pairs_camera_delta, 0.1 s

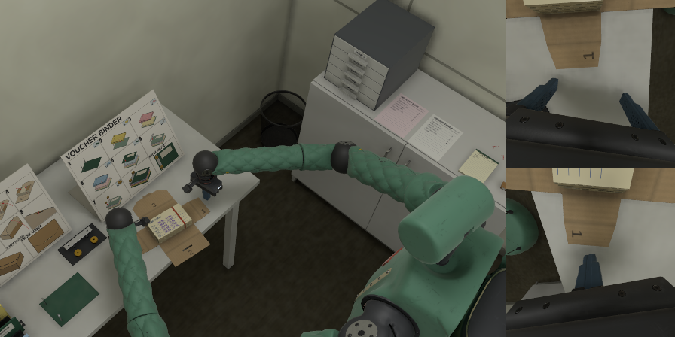R -170 102 2131, -4 57 82, -82 -48 30, 0. L -433 288 1977, -7 59 80, 37 77 -53, 110. Base. Camera 1848, 7 -57 -82

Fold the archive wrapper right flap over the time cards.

R: position x=-1 y=+3 z=+3 rotation rx=+0.0 ry=-0.2 rz=+0.1 | L: position x=+0 y=+3 z=+5 | base forward=+0 left=+0 turn_left=+0.0
